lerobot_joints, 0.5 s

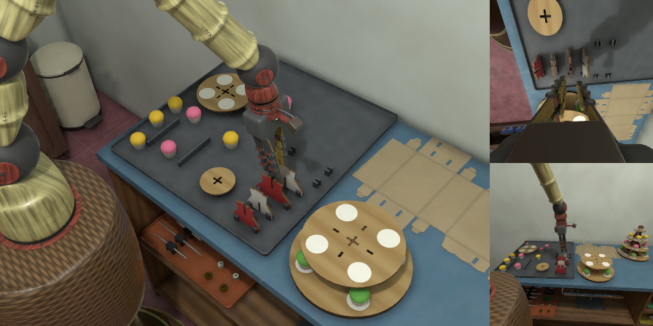R joints 30 16 21 109 -3 28 -118, 482 -269 957, 7 -8 -99, 100 2 7, 22. Torso joints 251. Base. Camera -144 -846 1899, 45 50 -74, 68 -73 -7
{"j1.pos": 30.0, "j2.pos": 15.7, "j3.pos": 20.6, "j4.pos": 109.4, "j5.pos": -3.4, "j6.pos": 28.3, "j7.pos": -117.8, "grip.pos": 17, "t1.pos": 251.4, "forward.pos": 0.0, "left.pos": 0.0, "turn_left.pos": 0.0}

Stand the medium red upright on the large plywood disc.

{"j1.pos": 28.7, "j2.pos": 20.7, "j3.pos": 21.2, "j4.pos": 106.4, "j5.pos": -0.1, "j6.pos": 31.3, "j7.pos": -120.6, "grip.pos": 17, "t1.pos": 251.4, "forward.pos": 0.0, "left.pos": 0.0, "turn_left.pos": 0.0}
